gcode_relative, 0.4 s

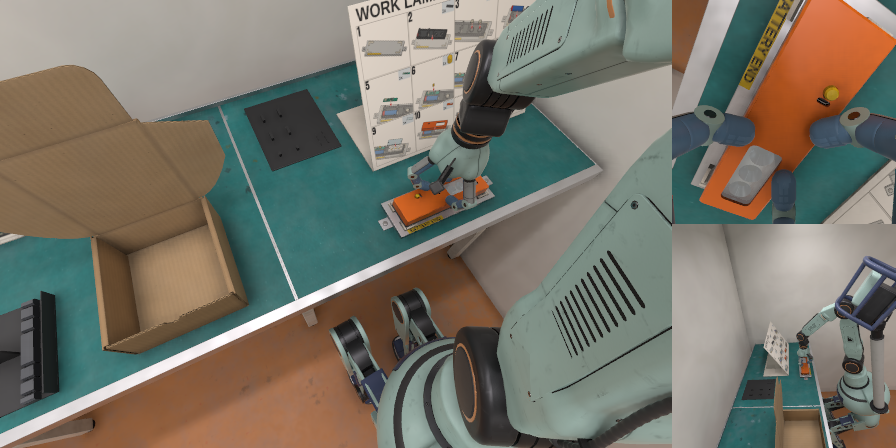R 279 -141 44, 0 0 -100, 100 0 0, 41, tips 0 -30 133, 24 14 132, -24 14 132. Base. Head -25 63. Camera 64 184 547, 41 -19 -89, -42 -91 0

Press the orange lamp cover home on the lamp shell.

G91 G1 X-0.6 Y0.3 Z56.8 A0.0 B0.0 C0.0 S66.9
M100 (thumb) 0.0 -10.8 10.7
M100 (index) 9.3 5.5 10.2
M100 (middle) -10.0 5.8 11.1
